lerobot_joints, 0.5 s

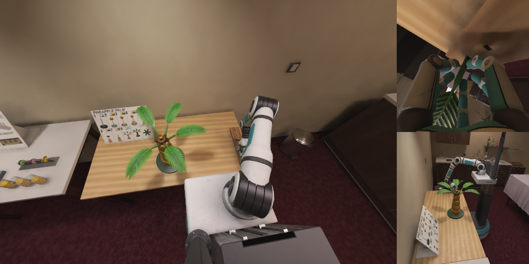R joints 28 77 79 -19 66 97, 373 -250 826, -70 3 -71, -26 -94 22, 34, tips 0 -25 147, 24 -7 147, 15 20 147, -14 20 147, -24 -8 147. Torso joints 854. Base. Camera 14 175 1788, 55 -8 -83, -14 -99 0
{"j1.pos": 27.9, "j2.pos": 77.1, "j3.pos": 79.3, "j4.pos": -19.1, "j5.pos": 66.2, "j6.pos": 97.3, "grip.pos": 21, "thumb_x.pos": 0.0, "thumb_y.pos": -25.2, "thumb_z.pos": 146.9, "index_x.pos": 23.6, "index_y.pos": -7.4, "index_z.pos": 146.9, "middle_x.pos": 14.9, "middle_y.pos": 20.2, "middle_z.pos": 147.1, "ring_x.pos": -13.8, "ring_y.pos": 20.3, "ring_z.pos": 147.0, "little_x.pos": -23.7, "little_y.pos": -8.4, "little_z.pos": 146.9, "t1.pos": 854.0, "forward.pos": 0.0, "left.pos": 0.0, "turn_left.pos": 0.0}

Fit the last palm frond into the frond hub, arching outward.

{"j1.pos": 27.9, "j2.pos": 77.0, "j3.pos": 79.4, "j4.pos": -19.1, "j5.pos": 66.0, "j6.pos": 97.3, "grip.pos": 9, "thumb_x.pos": 0.0, "thumb_y.pos": -15.2, "thumb_z.pos": 146.6, "index_x.pos": 14.1, "index_y.pos": -4.9, "index_z.pos": 146.7, "middle_x.pos": 8.5, "middle_y.pos": 11.4, "middle_z.pos": 146.9, "ring_x.pos": -8.4, "ring_y.pos": 11.5, "ring_z.pos": 146.8, "little_x.pos": -17.2, "little_y.pos": -5.2, "little_z.pos": 146.1, "t1.pos": 854.0, "forward.pos": 0.0, "left.pos": 0.1, "turn_left.pos": 0.0}
